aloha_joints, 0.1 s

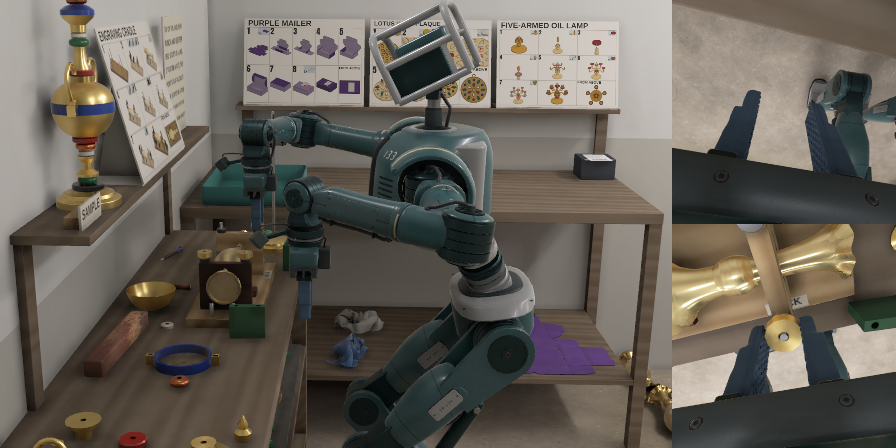R joints 97 26 -85 103 -82 97 78, 419 -65 896, 0 -1 -100, -2 -100 1, 27. L joints 90 100 -81 131 -84 96 -149, 279 402 861, 0 0 -100, 0 -100 0, 40. Torso joints 257. Base. Camera 180 1933 1420, 3 -97 -25, -100 -3 1
[1.562, 1.752, -1.421, 2.284, -1.474, 1.679, -2.600, 0.36, 1.691, 0.458, -1.486, 1.792, -1.433, 1.693, 1.367, 0.25, 0.257, 0.000, 0.000, 0.000]

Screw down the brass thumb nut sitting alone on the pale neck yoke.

[1.563, 1.751, -1.421, 2.284, -1.474, 1.680, -2.600, 0.36, 1.722, 0.458, -1.523, 1.790, -1.412, 1.669, 1.859, 0.00, 0.257, 0.000, 0.000, 0.000]
